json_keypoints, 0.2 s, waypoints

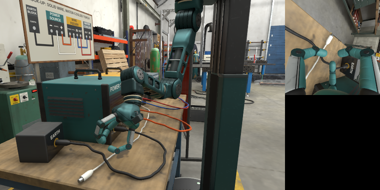R 412 442 77, 61 41 -68, 79 -29 53, 32, tips 0 -24 136, 21 12 136, -22 12 137. Base. Camera 272 939 344, 3 -98 -22, -100 -3 -1
{"arm": {"points": [338.9, 392.7, 158.4, 391.3, 449.7, 63.1, 432.5, 434.5, 90.8], "thumb": [0.0, -24.2, 136.4], "index": [20.6, 11.9, 136.0], "middle": [-21.5, 12.4, 136.7]}, "base": [0.0, 0.0, 0.000]}

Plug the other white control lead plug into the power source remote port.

{"arm": {"points": [351.0, 412.8, 135.9, 400.5, 469.4, 38.9, 442.5, 456.5, 66.7], "thumb": [0.0, -24.1, 136.4], "index": [20.5, 12.1, 135.6], "middle": [-21.3, 12.6, 136.7]}, "base": [0.1, 0.0, 0.000]}
